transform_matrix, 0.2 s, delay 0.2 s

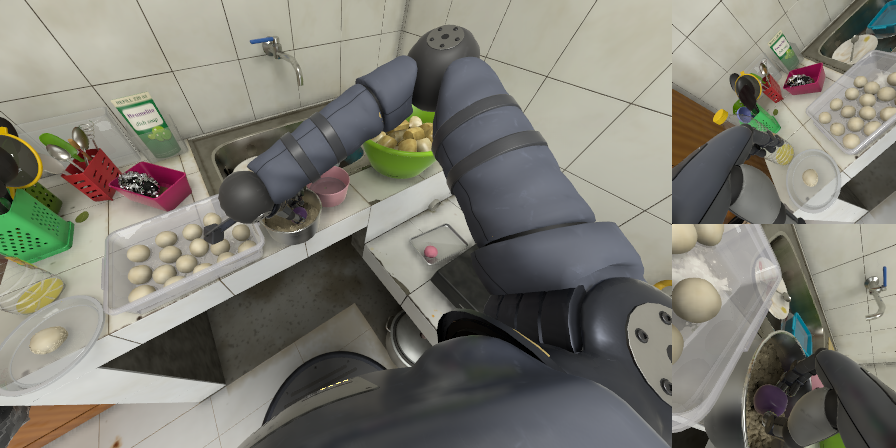R 475 -95 237, -1 -50 -87, 100 -2 0, 29, tips 21 26 125, 21 67 126, 4 73 125, -10 37 59, -21 38 54. L 322 352 423, 0 0 -100, -100 0 0, 96, tips 15 12 123, 21 -106 124, 4 -106 125, -13 -107 122, -28 -104 102. Head -24 52. Camera 119 -30 637, 56 -25 -79, -41 -91 0
right matrix: 0.021 1.000 -0.011 0.475 0.866 -0.024 -0.499 -0.095 -0.499 0.001 -0.867 0.237; gripper: 0.029; thumb: 0.021 0.026 0.125; index: 0.021 0.067 0.126; middle: 0.004 0.073 0.125; ring: -0.010 0.037 0.059; little: -0.021 0.038 0.054
left matrix: 0.000 -1.000 0.000 0.322 -1.000 0.000 0.000 0.352 0.000 0.000 -1.000 0.423; gripper: 0.096; thumb: 0.015 0.012 0.123; index: 0.021 -0.106 0.124; middle: 0.004 -0.106 0.125; ring: -0.013 -0.107 0.122; little: -0.028 -0.104 0.102
head: -0.420 0.907

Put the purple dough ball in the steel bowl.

right matrix: 0.019 1.000 -0.013 0.475 0.849 -0.023 -0.528 -0.096 -0.529 0.000 -0.849 0.226; gripper: 0.028; thumb: 0.021 0.027 0.124; index: 0.021 0.066 0.126; little: -0.020 0.038 0.054
left matrix: 0.000 -1.000 0.000 0.321 -1.000 0.000 0.000 0.351 0.000 0.000 -1.000 0.423
head: -0.418 0.907
